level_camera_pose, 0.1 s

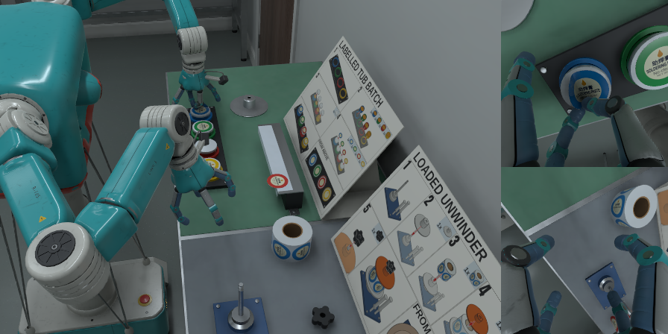R -75 726 712, 31 95 -1, 45 -16 -88, 93, tips 0 -53 123, 53 0 123, 0 53 123, -53 0 123. L -151 833 1230, -3 100 3, 52 4 -86, 0, tips 0 5 121, 76 0 122, 0 -8 122, -75 0 122. Base. Camera 883, 1 66 75, 100 -2 0
R481682428531595499545484412093t500500500i500500500m500500500r500500500 L462708558497600503552504414000t500500500i500500500m500500500r500500500 B500500500

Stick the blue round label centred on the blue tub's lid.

R481682428531595499545485412093 L462709558494599509551511414009t500506501i511500494m500495500r489500494
